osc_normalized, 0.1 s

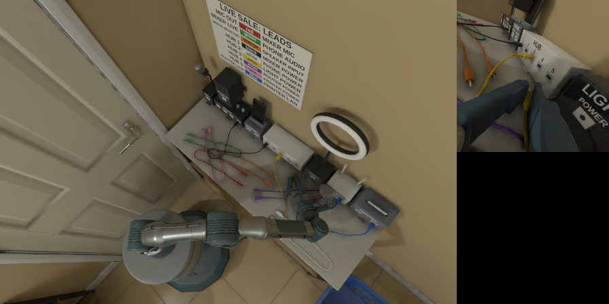R 542 -460 879, 74 61 -29, 66 -74 11, 9. Base. Camera 188 -495 2046, 27 28 -92, 45 -88 -14

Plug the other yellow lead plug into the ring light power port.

[-0.012, -0.021, 0.028, 0.022, -0.028, -0.134, 1.00, 0.000, 0.000, 0.000]
